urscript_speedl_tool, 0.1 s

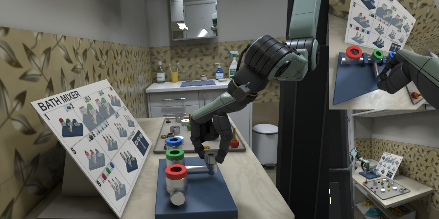R 98 250 536, -1 100 -2, -75 0 66, 16, tips 20 32 148, 20 79 150, 8 54 76, -14 52 67. Base. Camera 337, -2 23 97, 100 7 0

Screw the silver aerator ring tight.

speedl(in_tool([0.001, -0.011, -0.007, 0.03, -0.07, 1.29]), a=5)
rq_move(254)
set_thumb([0.000, -0.013, 0.001])
set_index([0.009, 0.020, 0.000])
set_middle([0.000, 0.000, 0.010])
set_ring([0.000, 0.000, 0.000])
set_base([0.000, 0.000, 0.00])
